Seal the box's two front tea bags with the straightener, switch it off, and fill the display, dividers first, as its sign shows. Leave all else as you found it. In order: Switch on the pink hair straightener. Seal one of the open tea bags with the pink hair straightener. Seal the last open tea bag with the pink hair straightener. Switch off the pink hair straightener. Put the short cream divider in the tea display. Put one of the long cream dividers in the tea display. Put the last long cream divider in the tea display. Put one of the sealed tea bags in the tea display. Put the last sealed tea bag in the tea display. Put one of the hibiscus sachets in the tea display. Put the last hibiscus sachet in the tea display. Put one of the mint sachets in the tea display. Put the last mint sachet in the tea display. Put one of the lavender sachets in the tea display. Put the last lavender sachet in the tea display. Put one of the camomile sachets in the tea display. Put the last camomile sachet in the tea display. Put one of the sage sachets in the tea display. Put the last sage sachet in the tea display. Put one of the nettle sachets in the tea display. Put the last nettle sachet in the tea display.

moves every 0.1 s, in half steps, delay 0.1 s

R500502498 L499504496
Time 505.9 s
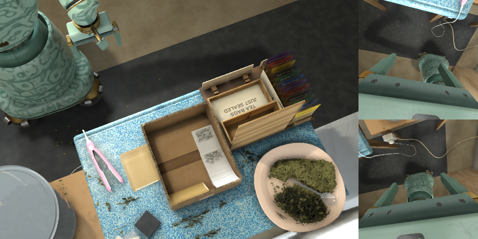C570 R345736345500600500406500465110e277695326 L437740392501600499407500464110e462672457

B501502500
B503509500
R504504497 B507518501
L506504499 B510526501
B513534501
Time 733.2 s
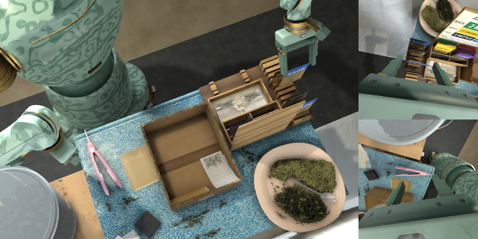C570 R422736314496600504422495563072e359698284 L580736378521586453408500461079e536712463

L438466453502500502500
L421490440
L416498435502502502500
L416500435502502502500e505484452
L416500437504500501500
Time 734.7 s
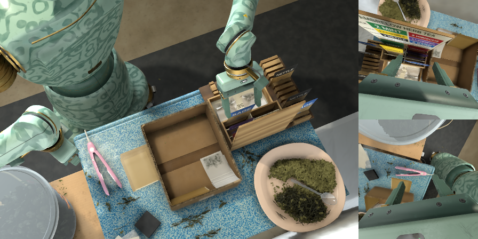C570 R422736314496600504422495563072e359698284 L539740345518588456408500461079e537711439

hold
hold
L498500500
hold
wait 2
L500508500
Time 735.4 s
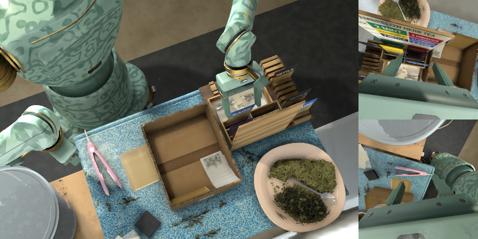C570 R422736314496600504422494563072e359698284 L539740346518588456408500461079e537711439

L500518500502500500500
L498534500
L498548500502500502500
L500556502
L500556500
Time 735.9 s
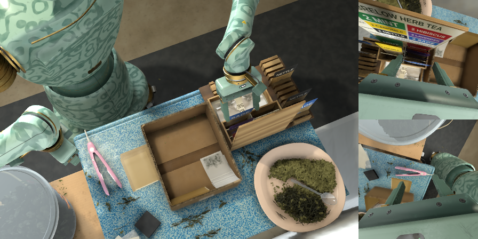C570 R422736314496600504422495563072e359698284 L539750345518589458408500461079e537716439

L500546500
L500534500502500500506
hold
L498506500
hold
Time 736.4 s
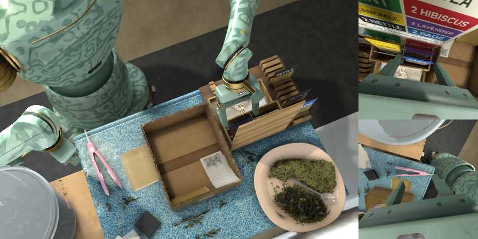C570 R422736314496600504422495563072e359698284 L539757345518589459408501461085e536720439

hold
hold
L520478510498500500500
L545456522498500500504
L572466527496500499500
L593490527
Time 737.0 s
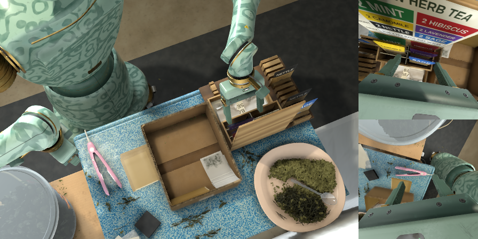C570 R422736314496600504422494563072e359698284 L544752347518589458408500461089e537718442

L603506527496500499500
L603506527495498497500
L603504527495498497500
L601504525495500497500
L594504524495500497500
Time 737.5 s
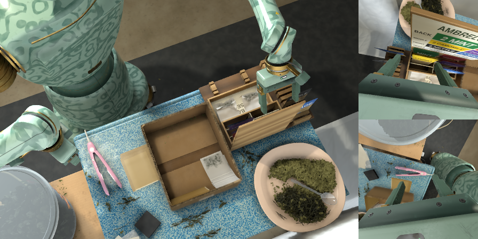C570 R422736314496600504422495563072e359698284 L573752355519587455408500461089e537719446

L580504521495498497500
L552502514
L526502507
L511500502
L502500500500500498500
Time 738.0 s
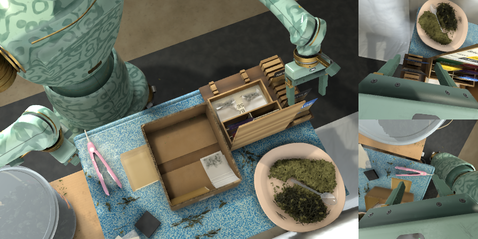C570 R422736314496600504422495563072e359698284 L588753359520586453408500461089e537719444

hold
hold
hold
L500518498
L501532494
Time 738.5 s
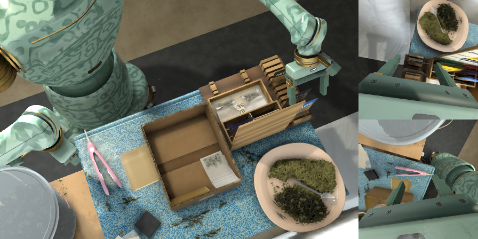C570 R422736314496600504422495563072e359698284 L588753359520586453408500461089e537720444

L503534493
L501526496
L500514498
hold
hold
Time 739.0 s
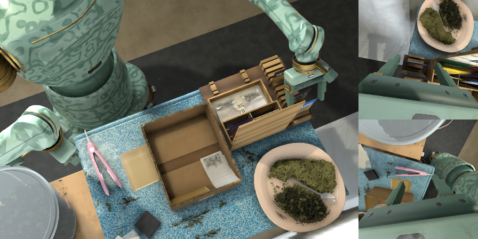C570 R422736314496600504422495563072e359698284 L588759358520586453408500461089e536722443

L500500500500500500497
hold
L498502502500500500497
L498502502
L500500502500500498497
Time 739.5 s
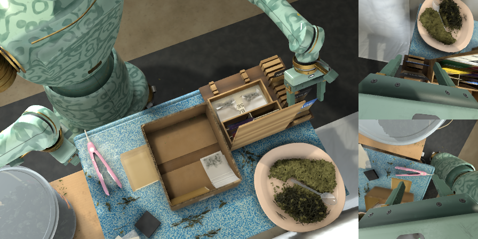C570 R422736314496600504422495563072e359698284 L588759358520586453408500461083e536722443

L500500500
L498502500500500500497
hold
hold
hold
L500480500
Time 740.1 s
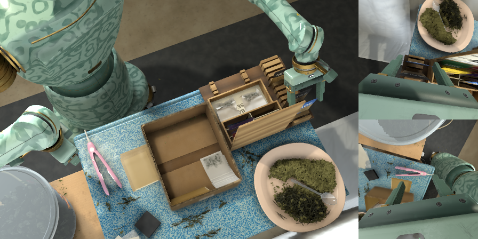C570 R422736314496600504422495563072e359698284 L588759358521586453408501461079e536722443

L500454500
L498424500
L498406500
L500396498
L493402497
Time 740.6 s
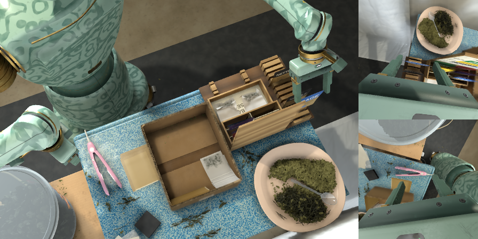C570 R422736314496600504422495563072e359698284 L588739357521586453408501461079e537713441

L462432491
L426464486e502480520
L405486484502500502500
L397496481
L394502480
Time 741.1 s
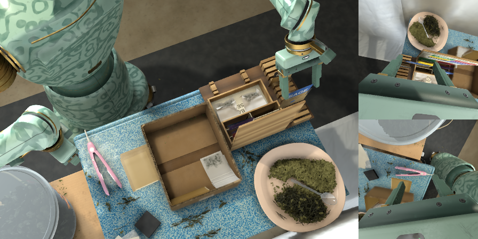C570 R422736314496600504422494563072e359698284 L573728354521586453408501461079e538708443

L394502480500502502500
L393502482503502504500
L395504482
L407522481
L428540485
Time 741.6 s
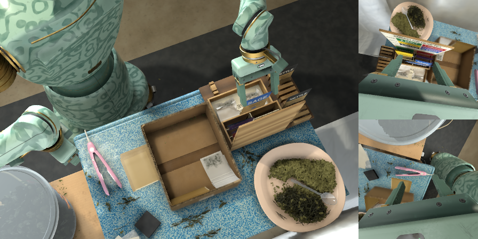C570 R422736314496600504422494563072e359698284 L544729348520587454408501461079e538706442

L458558494
L484560499500502502500
L496542501
hold
hold
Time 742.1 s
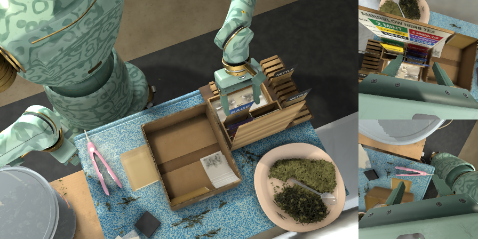C570 R422736314496600504422494563072e359698284 L538740347519587454408500461079e538711442

hold
hold
L502510500
L502518500
L502534500502500500500
L500546502
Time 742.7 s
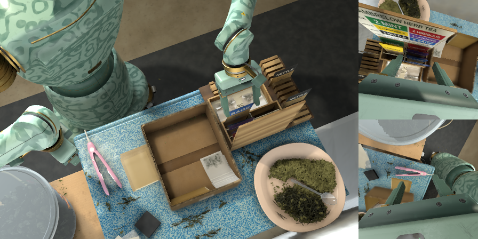C570 R422736314496600504422495563072e359698284 L539742347519587454408500462079e538713442

L500556500502500502500
L500556500502500502500
L500548500
L498534500502500500500
L498518500
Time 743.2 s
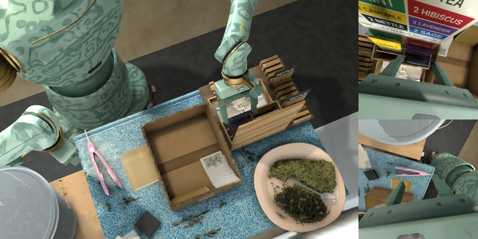C570 R422736314496600504422495563072e359698284 L539756347518588457408501462079e537720442

hold
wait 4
L500500500
hold
hold
hold
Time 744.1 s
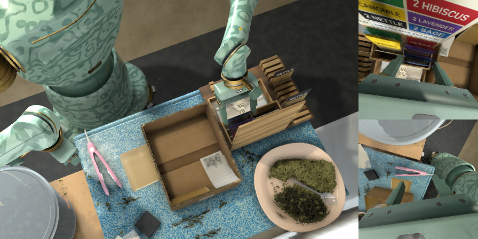C570 R422736314496600504422495563072e359698284 L539757347518588457408501462079e537720442

L498500500500500500506
hold
hold
L500502502
L509488515
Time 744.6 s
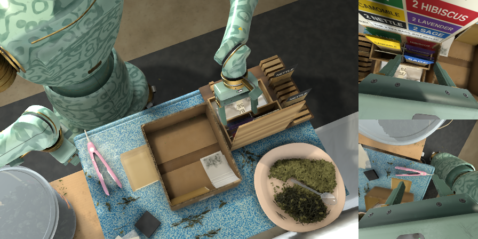C570 R422736314496600504422495563072e359698284 L539757347518588457408501462085e537720441

L523466536498500500500
L544462559498500498504
L563482573498500498500
L575500581496500499500
L579506582
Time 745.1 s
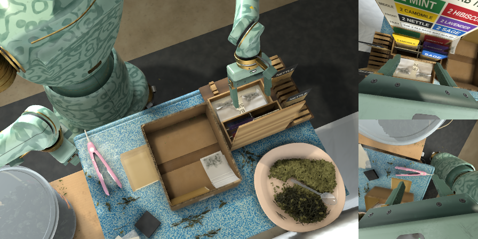C570 R422736314496600504422495563072e359698284 L550751360519587455408500462089e537717453

L579506582498498498500
L579506582498498498500
L574504579496498499500
L567504571
L551504553498500498500
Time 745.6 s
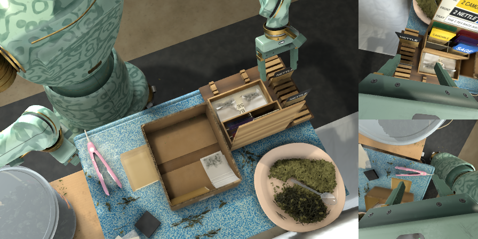C570 R422736314496600504422495563072e359698284 L570752381520586453408500461089e533717473

L530504531
L511502514
hold
hold
L500502500
hold
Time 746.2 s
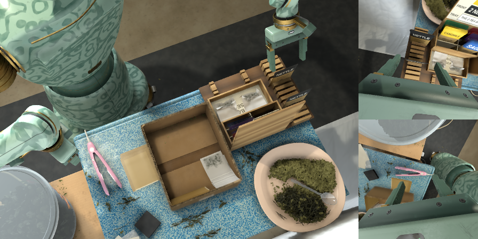C570 R422736314496600504422495563072e359698284 L576752387520585452408500461089e531716478

hold
hold
L502518498
L503532493
L503534493
L502526498
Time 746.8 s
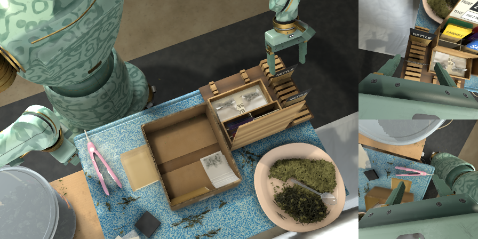C570 R422736314496600504422494563072e359698284 L577757386520586452408500461089e532718477

L500514500
hold
hold
L498502500498500498497
hold
L500500500500500500500
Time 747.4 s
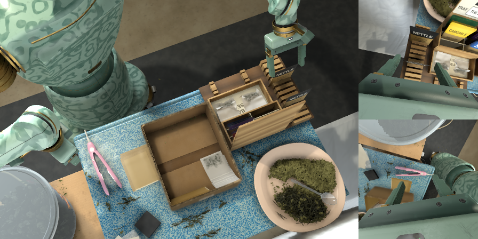C570 R422736314496600504422495563072e359698284 L577759386521585452408500461087e531718477

L500500500500500500497
hold
L500502502500500500497
hold
L498500500500500500497
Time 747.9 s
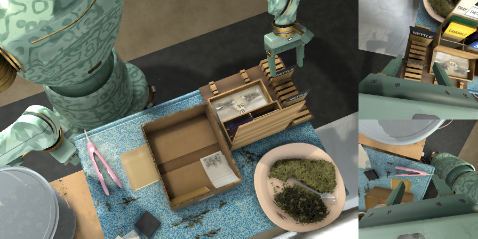C570 R422736314496600504422495563072e359698284 L577759386521585452408500461080e531719477

hold
hold
L500502500
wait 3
L500476500
L500446500
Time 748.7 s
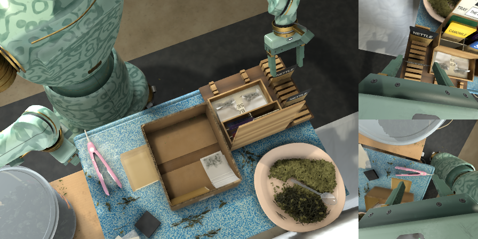C570 R422736314496600504422495563072e359698284 L577759386521585452408500461079e531719477

L498416500
L498398500
L495392495
L490400482502500500500e514458467
L474438450504500501500e518470446
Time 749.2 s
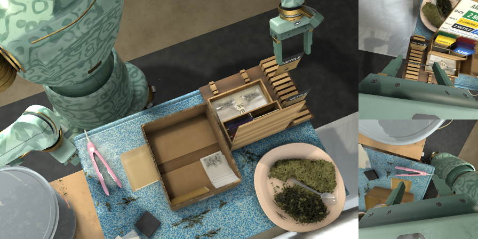C570 R422736314496600504422495563072e359698284 L576737386521585451408500461079e533712474

L459478416507500503500
L450500400507500503500
L450502400505500503500
L452514410504500501500
L461532424504500501500
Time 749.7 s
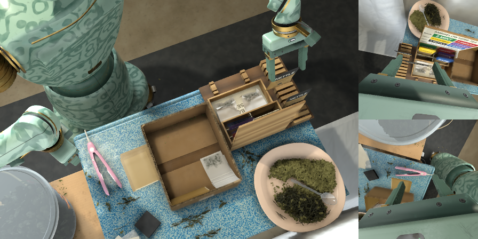C570 R422736314496600504422495563072e359698284 L565729362519588456408500461079e538707450

L477556456
L491566485
L498546502
hold
hold
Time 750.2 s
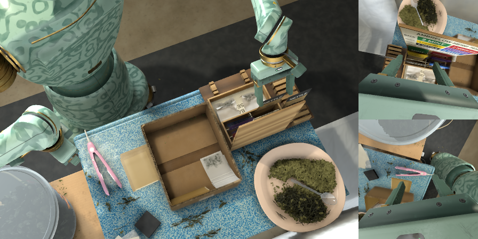C570 R422736314496600504422494563072e359698284 L561740354518589458408500461079e538712446

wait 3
L498502500
hold
L498504500
hold
hold
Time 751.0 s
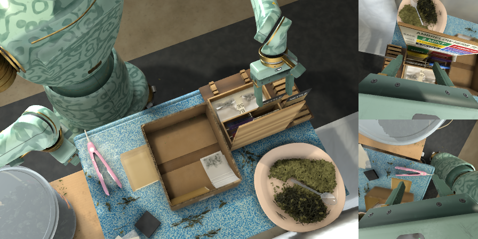C570 R422736314496600504422494563072e359698284 L561741354518589457408500461079e538712446

hold
L500508502498502500500
L501518504
L500532502
L498544500
L498556500
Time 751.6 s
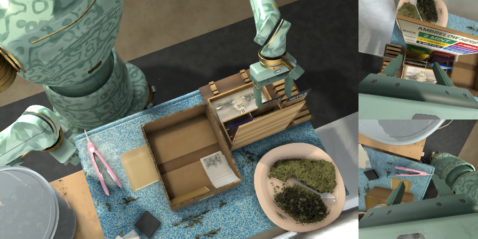C570 R422736314496600504422495563072e359698284 L561747354518588457408500462079e537716447

L500558502
L500550500
L500536500502500500506
L498518500
L498506500
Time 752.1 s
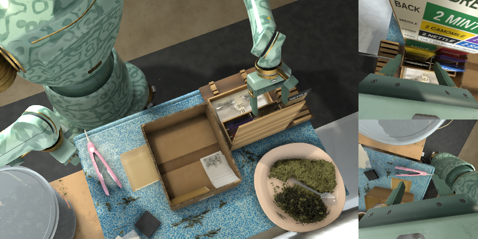C570 R422736314496600504422495563072e359698284 L561758354518589458408500462085e537721448

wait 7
L500500502
hold
hold
L500500500
hold
L500496502
L511476512498500500500
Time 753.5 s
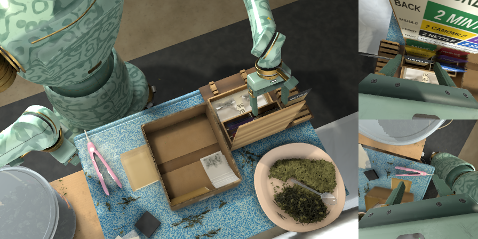C570 R422736314496600504422495563072e359698284 L561758354518589458408500462085e537721448

L527458523498500498504
L551470533496498499500
L570494537496498499500
L581506539495500497500
L576506536495500497500
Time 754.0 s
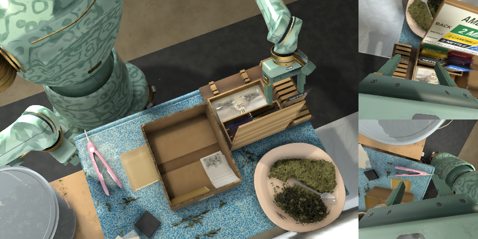C570 R422736314496600504422494563072e359698284 L576752363519587455408500461089e537719453

L556504528495498497500
L534502518
L514502509
hold
hold
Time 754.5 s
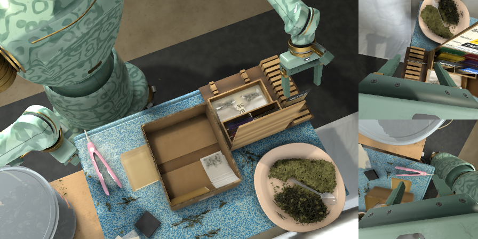C570 R422736314496600504422495563072e359698284 L584752367520586453408500461089e537719454

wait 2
L502518498
L501532496498500498500
L501534494
L501524496
hold
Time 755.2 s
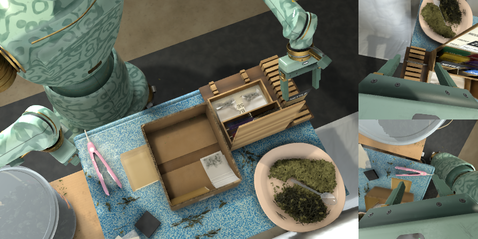C570 R422736314496600504422494563072e359698284 L585758366521585452408501460089e536722454

hold
hold
L498502502500500500497
hold
L500502500500500500497
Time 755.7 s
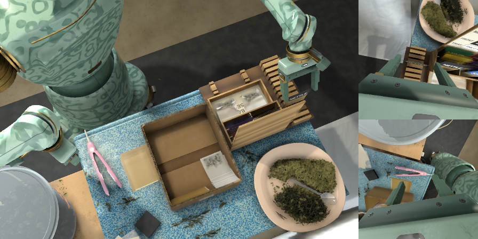C570 R422736314496600504422495563072e359698284 L585759366521585452408500460086e536722454

L500500500
L498500500500500500497
hold
L500502502500500500497
hold
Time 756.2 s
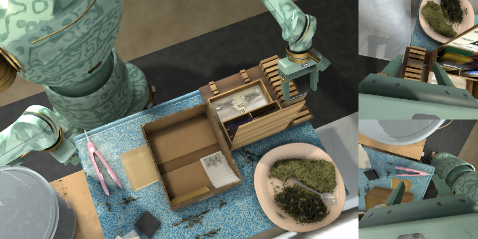C570 R422736314496600504422495563072e359698284 L585759366521585452408500460079e536722454

hold
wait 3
L498480500
L498456500e504474499
L500428500
L500410500
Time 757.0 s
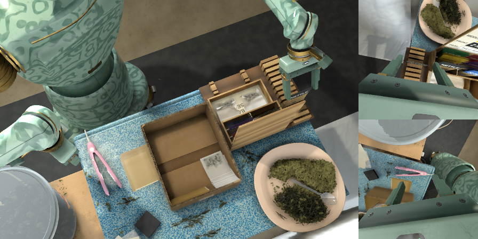C570 R422736314496600504422494563072e359698284 L585754366521585452408500460079e537720454

L500402498
L493406497
L467428488
L439456477502500502500
L419482469505502503500
